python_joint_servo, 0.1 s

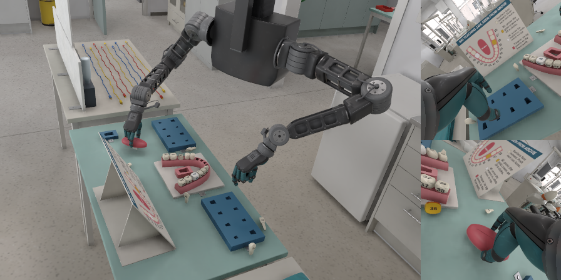R joints -30 40 1 118 36 -46 -3, 374 -325 52, 0 0 -100, 95 32 0, 33, tips 15 13 124, 15 78 125, 6 44 65, -10 41 57. L joints 92 81 -125 129 -138 33 -139, 413 272 172, 0 1 -100, -87 49 0, 28, tips 15 -17 124, 15 -77 125, 6 -43 74, -10 -40 66. Torso joints 470. Base. Camera 1443 750 1082, -71 -44 -55, -58 81 9
right.servo_j([-0.521, 0.694, 0.021, 2.063, 0.628, -0.809, -0.045])
right.gripper.move(0.033)
right.move_thumb(0.015, 0.013, 0.124)
right.move_index(0.015, 0.078, 0.125)
right.move_middle(0.006, 0.044, 0.065)
right.move_ring(-0.010, 0.041, 0.057)
left.servo_j([1.612, 1.418, -2.187, 2.245, -2.412, 0.570, -2.423])
left.gripper.move(0.028)
left.move_thumb(0.015, -0.017, 0.124)
left.move_index(0.015, -0.077, 0.125)
left.move_middle(0.006, -0.043, 0.074)
left.move_ring(-0.010, -0.040, 0.066)
torso.move(0.470)
base.move(0.000, 0.000, 0.000)

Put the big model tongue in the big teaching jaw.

right.servo_j([-0.537, 0.731, 0.071, 2.160, 0.656, -0.886, -0.009])
right.gripper.move(0.018)
right.move_thumb(0.016, 0.028, 0.122)
right.move_index(0.016, 0.063, 0.123)
right.move_middle(0.006, 0.045, 0.063)
left.servo_j([1.611, 1.417, -2.187, 2.245, -2.413, 0.570, -2.422])
